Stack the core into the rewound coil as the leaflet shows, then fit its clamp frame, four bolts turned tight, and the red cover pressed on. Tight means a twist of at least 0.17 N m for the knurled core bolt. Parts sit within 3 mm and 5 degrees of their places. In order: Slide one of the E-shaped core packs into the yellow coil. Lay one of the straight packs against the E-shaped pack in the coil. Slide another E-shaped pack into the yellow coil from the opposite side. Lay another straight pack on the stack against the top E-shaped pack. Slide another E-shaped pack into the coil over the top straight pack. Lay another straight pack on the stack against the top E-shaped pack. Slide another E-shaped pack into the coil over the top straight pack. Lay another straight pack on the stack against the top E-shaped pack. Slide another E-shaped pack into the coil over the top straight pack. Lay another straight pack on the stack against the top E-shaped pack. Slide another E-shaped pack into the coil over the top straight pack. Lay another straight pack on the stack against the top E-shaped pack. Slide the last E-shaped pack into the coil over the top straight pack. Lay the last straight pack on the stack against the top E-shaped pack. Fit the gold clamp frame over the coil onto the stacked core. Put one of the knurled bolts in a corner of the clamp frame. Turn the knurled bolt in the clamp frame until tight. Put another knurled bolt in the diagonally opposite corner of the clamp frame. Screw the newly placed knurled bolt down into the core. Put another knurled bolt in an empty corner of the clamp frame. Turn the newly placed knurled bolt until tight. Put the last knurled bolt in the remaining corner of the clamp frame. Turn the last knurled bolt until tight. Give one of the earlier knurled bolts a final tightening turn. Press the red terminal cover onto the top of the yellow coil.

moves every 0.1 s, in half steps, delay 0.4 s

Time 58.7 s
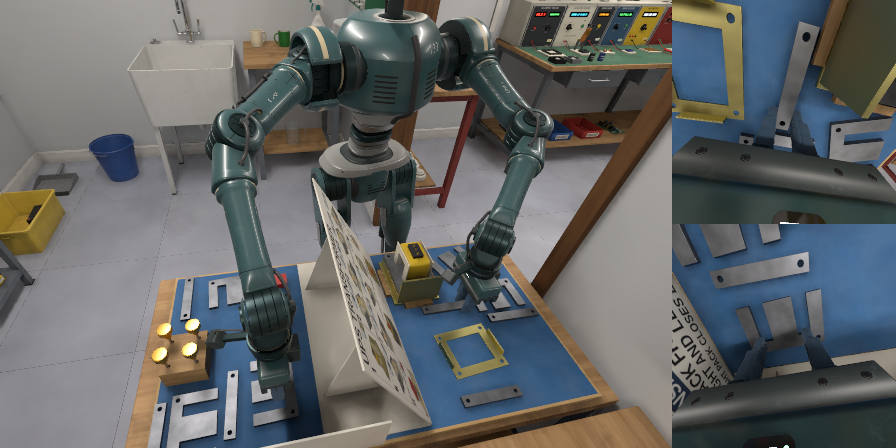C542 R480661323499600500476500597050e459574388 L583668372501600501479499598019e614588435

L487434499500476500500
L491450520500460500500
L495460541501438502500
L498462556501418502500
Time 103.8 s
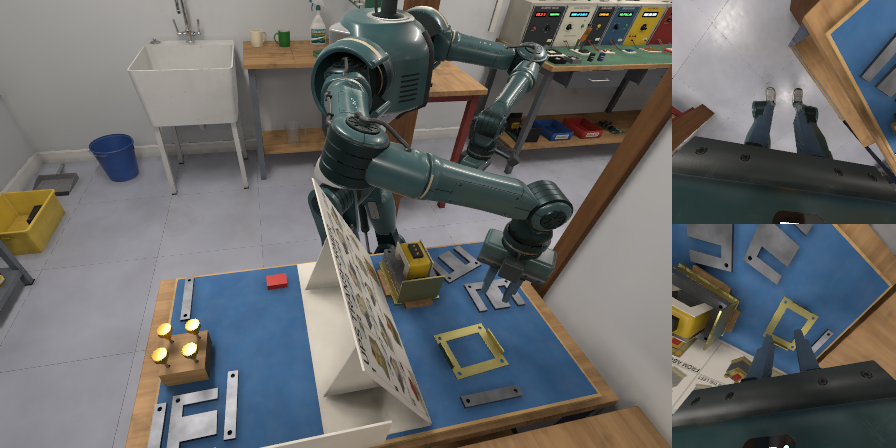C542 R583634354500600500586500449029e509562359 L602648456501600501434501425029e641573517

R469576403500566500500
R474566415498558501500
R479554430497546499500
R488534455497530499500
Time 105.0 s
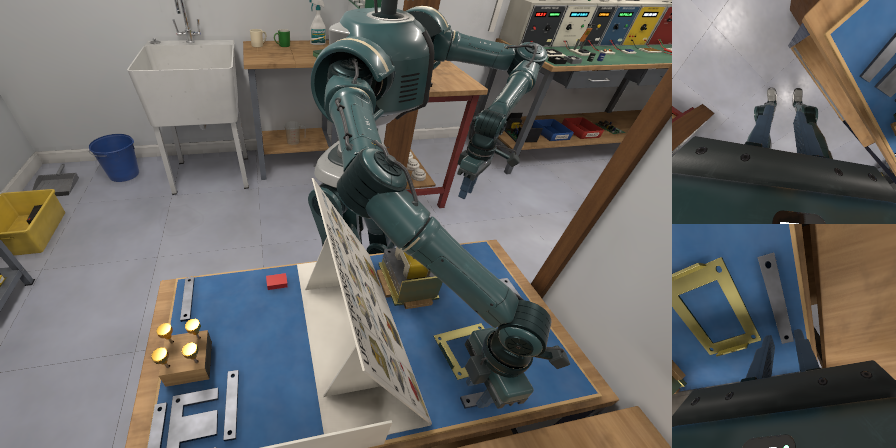C542 R572661319500600500521500402029e517574360 L602648456501600501434501425029e641573517

R499528498
R502526499
R500524500
R500516500
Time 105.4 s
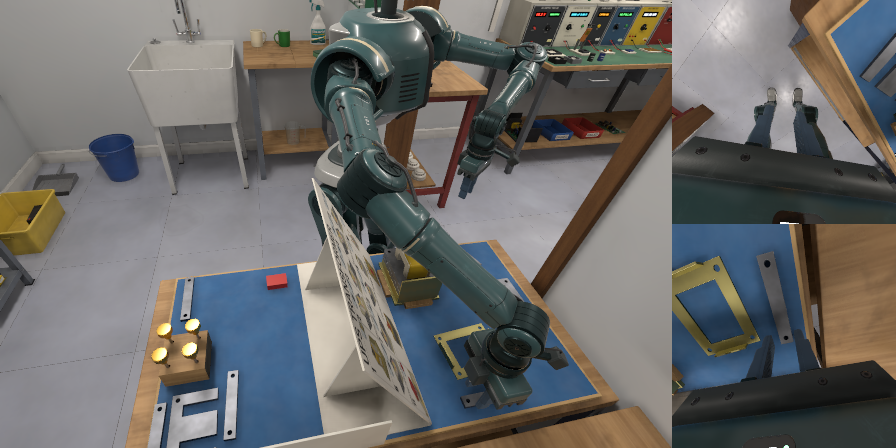C542 R571664319499600500521500402029e517576360 L602648456501600501434501425029e641573517

R500508500
hold
hold
R500500500500500500480
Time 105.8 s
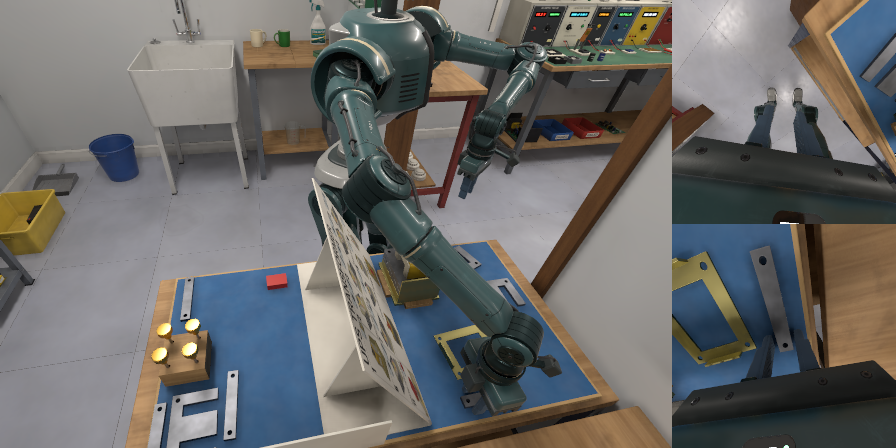C542 R571669319499600500521500402029e519578360 L602648456501600501434501425029e641573517

hold
hold
hold
hold
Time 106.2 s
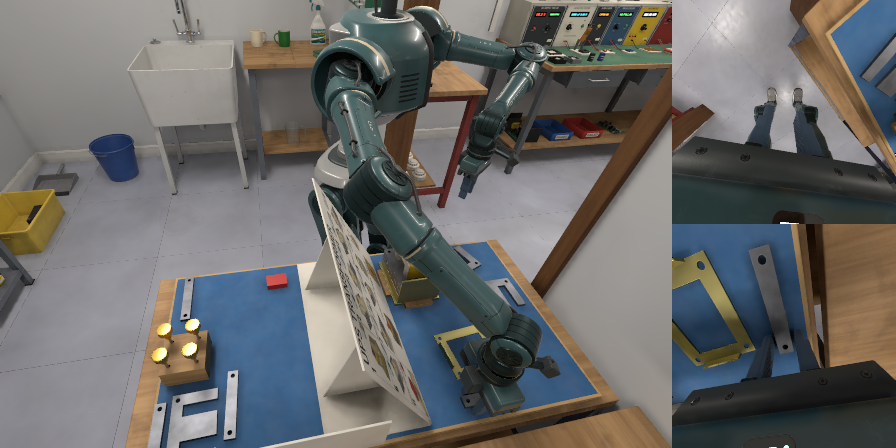C542 R572669319500600500522500402023e520579360 L602648456501600501434501425029e641573517

hold
R501480502500502500500 L523494507500518500520
R503460508500504500500e487470494 L549486514500540500500
R508454528499512498500 L581476522499564498500
R512462552500522500500 L601468528499582498500
R518466581500534500500 L609466530499590498500
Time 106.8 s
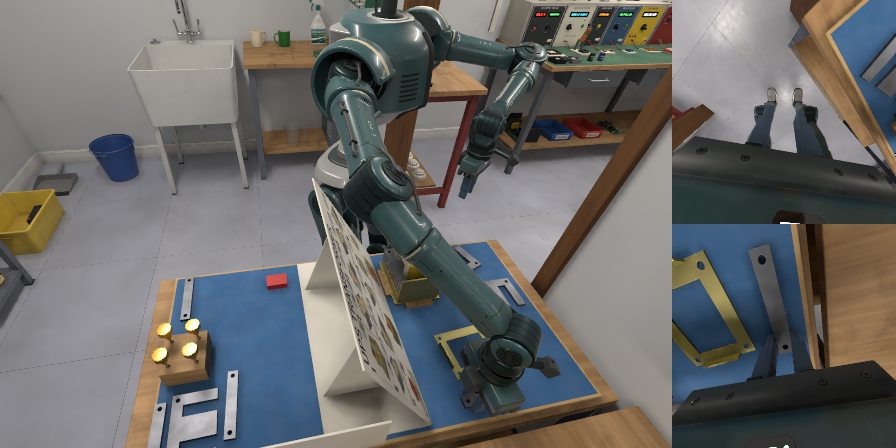C542 R572668319499600500521500402020e519578360 L604648457501600501431501428034e641573518

R526464604500544500500 L612464531501594497500
R529462617500550500500 L612464531501594497500
R530462618502552499500 L606466529499588498500
R530462621502554499500e506478501 L589472524499574498500
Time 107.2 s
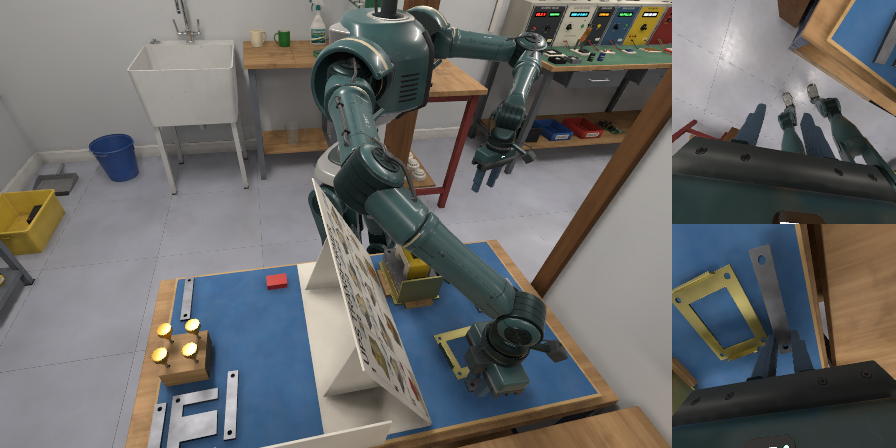C542 R573660327499600499509499400020e513570359 L621643462501600500405501467049e643567532

R529462619503554501500e520478502 L561482518502554499500
R529462619503552501500 L531490508502528499500
R530462618502552499500
R530462618500552500500
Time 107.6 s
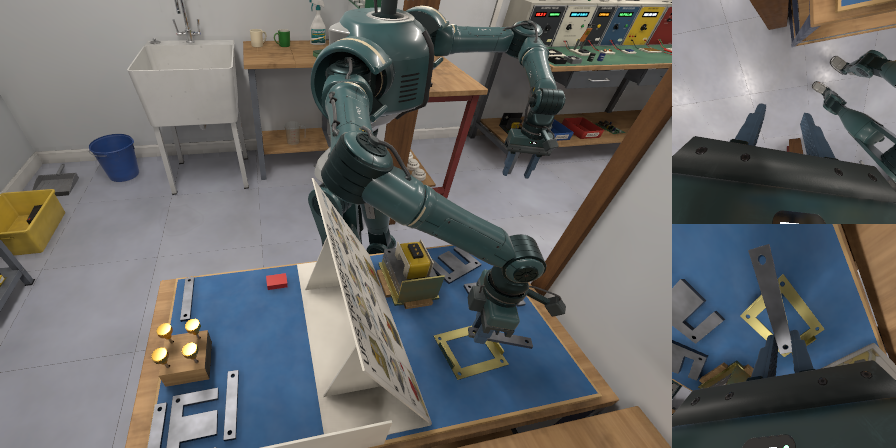C542 R580652352500600499473499404020e511566359 L644635468501600500405501532049e643563542

R530462621500554500500
R529462619500552500500e569474515 L500502500500502500500
R528464615502550499500
R523470592502542499500
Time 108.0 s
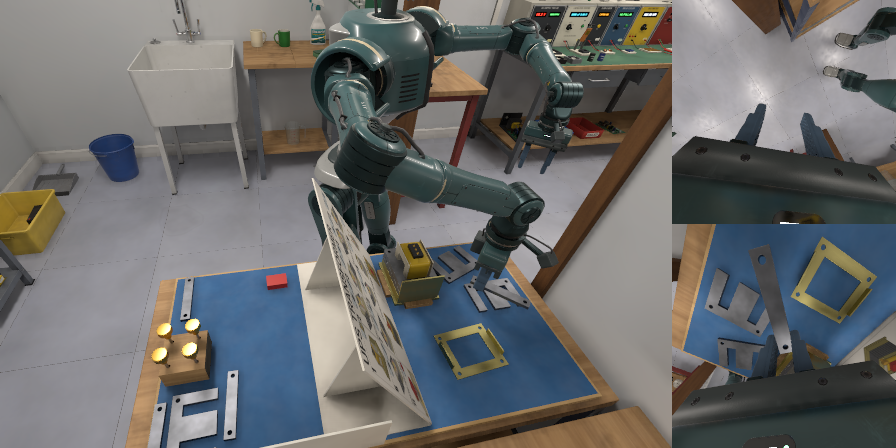C542 R586644377500600499438499421020e519562360 L650633470501600500412501548049e643563543

R515478569502530499500
R508488535500516500500
R503496512500506500500
hold
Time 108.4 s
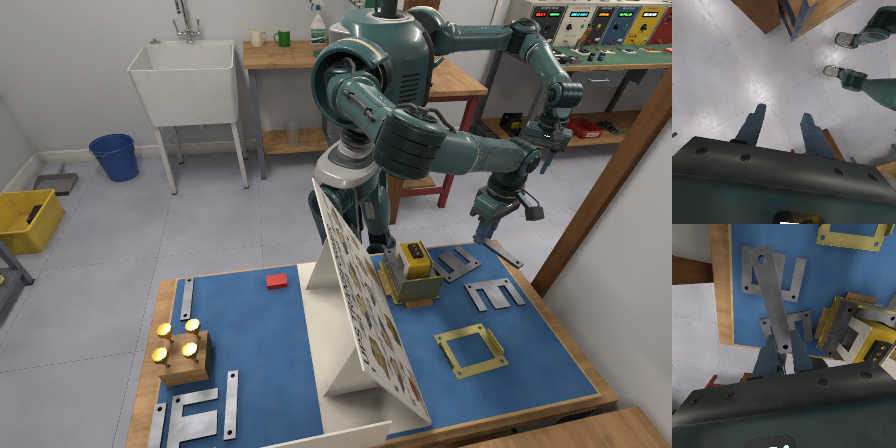C542 R592636402500600499414499449020e533558363 L650633470501600500413501549049e643563543

hold
hold
B496496494
B488488484
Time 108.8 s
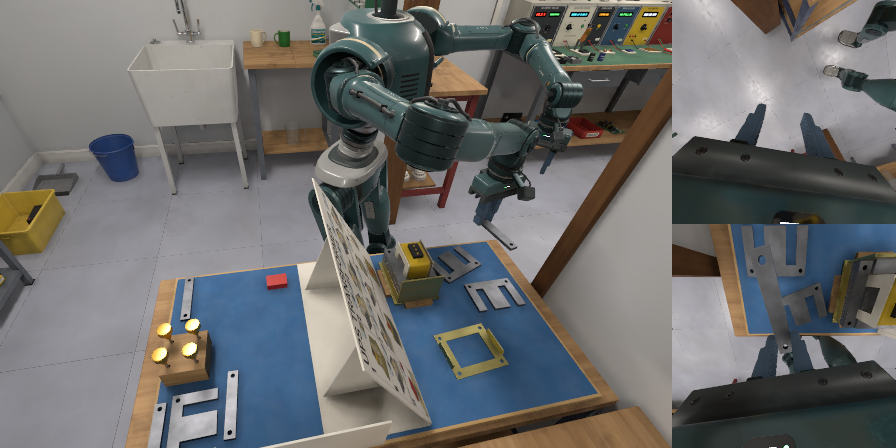C542 R593634409500600499409499458020e537557365 L650633470501600500413501549049e643563543

B480480474
B474475466
B470471460
B469470459
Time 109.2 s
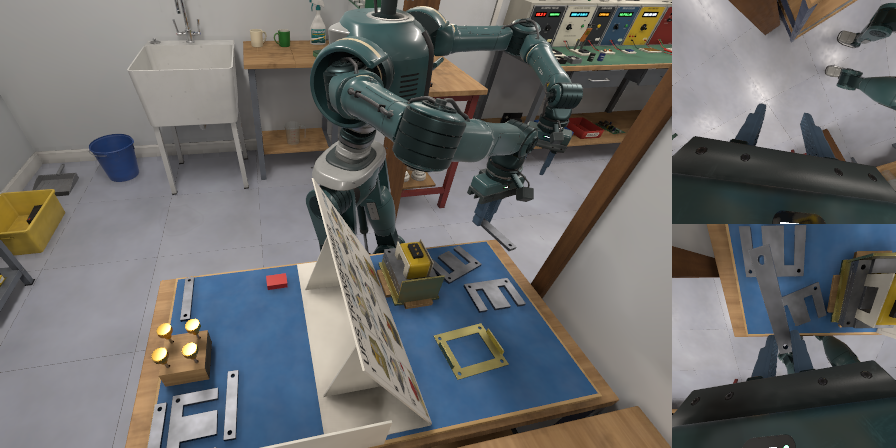C542 R589634407499600499408499460020e531557364 L647634467501600500414501551049e641563540

B471472462
B475476467
B481482475
B490490486
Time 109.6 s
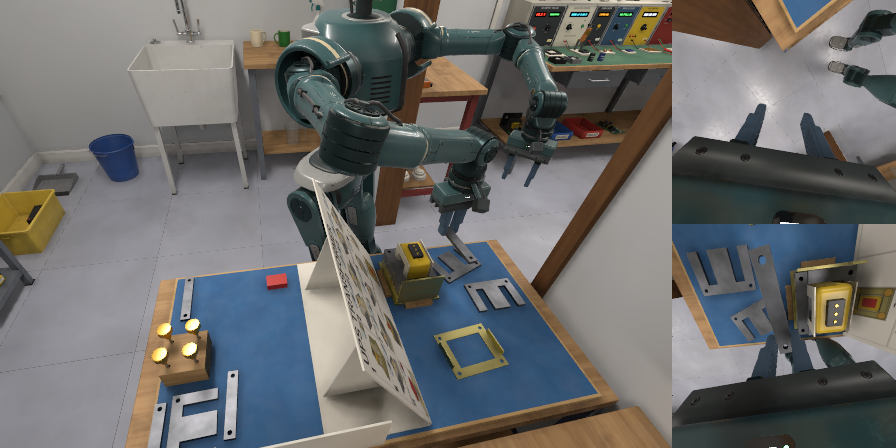C542 R562634396500600499404500471020e500557360 L626633449501600500420501560049e629563523

hold
hold
hold
hold
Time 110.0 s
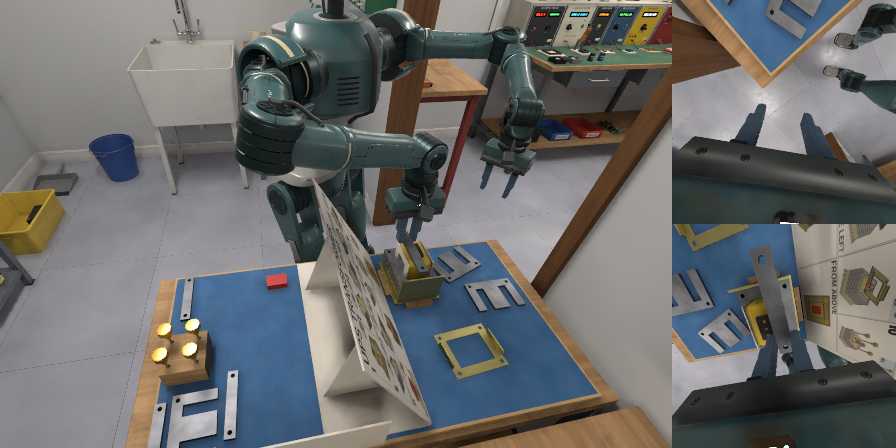C542 R542634391500600499402500478020e478557360 L610633439501600500425501566049e620563512

hold
hold
R502500499
hold
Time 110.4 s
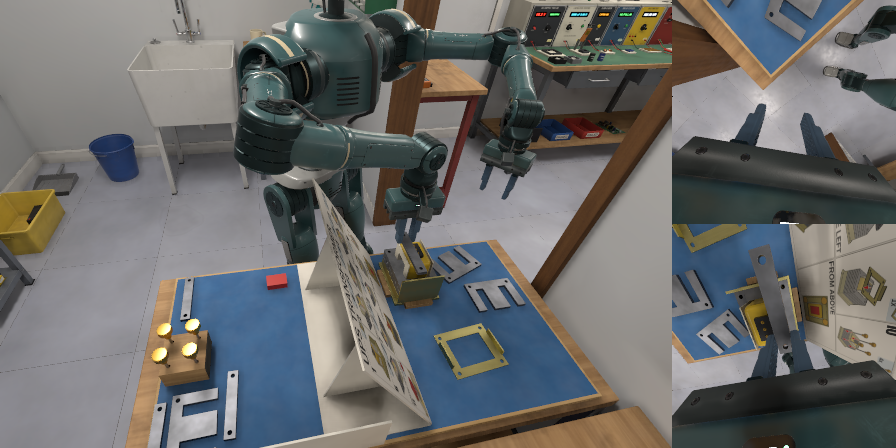C542 R544634391500600499402499478020e479557360 L611633439501600500425501566049e620563512

hold
hold
R516500521
R534500542
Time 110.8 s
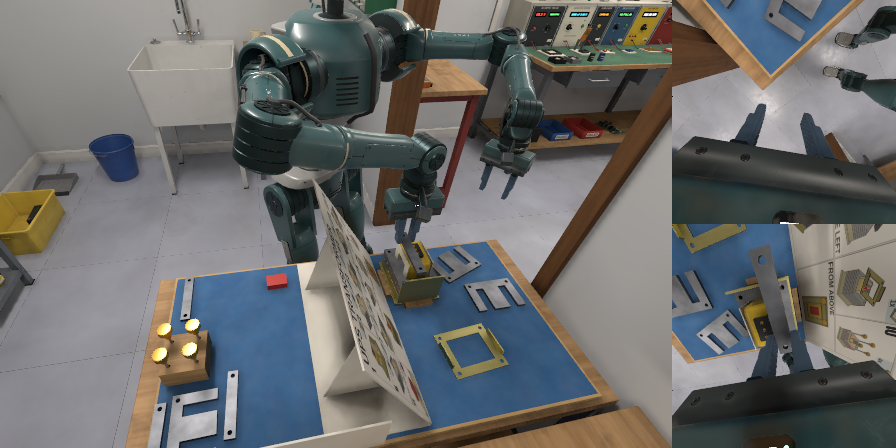C542 R544634391500600499402499478020e479557360 L611633439501600500425501566049e620563512

R551504562
R560512576500502500500
R554530570
R543550553
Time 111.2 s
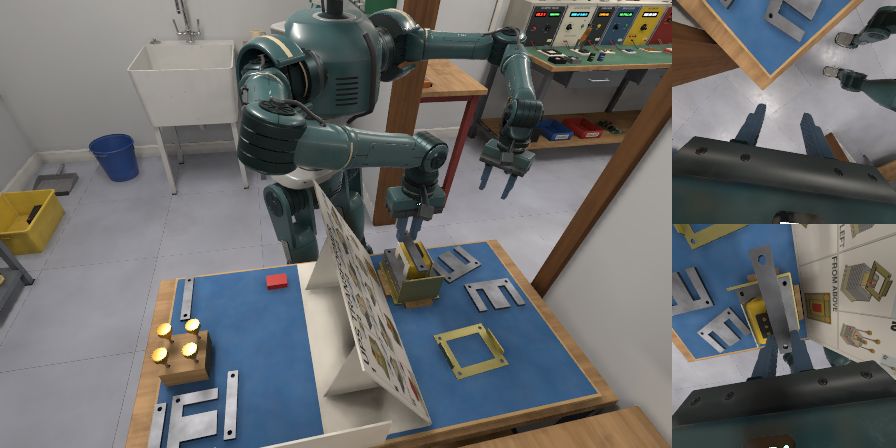C542 R547634395500600499402499478020e484557361 L611633439501600500425501566049e620563512

R528562532
R516564518e530534514
R507548507e517522508
R502528503e508512505
